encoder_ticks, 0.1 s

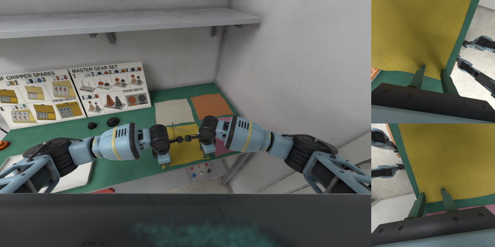R joints 71 25 -83 93 61 -85 -37, 433 -93 834, 1 0 -100, 97 26 0, 39. L joints 70 29 -85 104 60 -86 -1, 385 99 834, 0 0 -100, -97 -25 0, 38. Torso joints 498. Base. Head 0 49. Camera 117 0 1420, 66 0 -75, 0 -100 0
2857,2331,1108,3108,2744,1076,1625,39,2841,2378,1081,3229,2729,1071,2038,38,498,0,0,2048,2049,2601

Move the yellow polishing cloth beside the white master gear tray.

2855,2330,1107,3104,2740,1080,1624,38,2840,2377,1080,3226,2729,1073,2036,38,497,0,0,2048,2048,2601
